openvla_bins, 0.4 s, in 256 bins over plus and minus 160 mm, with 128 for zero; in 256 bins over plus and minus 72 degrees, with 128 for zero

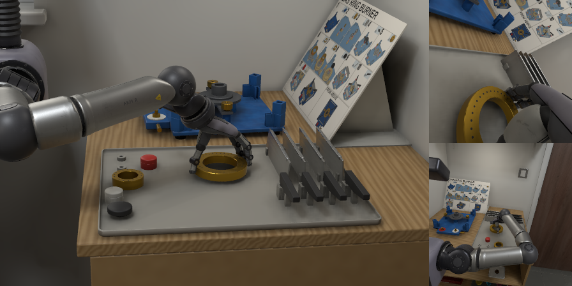R 9 41 1371, 0 93 37, 86 -19 48, 81, tips 14 -17 100, 18 95 101, 3 94 104, -11 92 101. Base. Camera 549, 2 -93 -36

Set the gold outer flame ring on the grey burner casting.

128 120 127 128 127 128 255 128 128 128 128 128 128 128 128 128 128 128 128 128 128 128
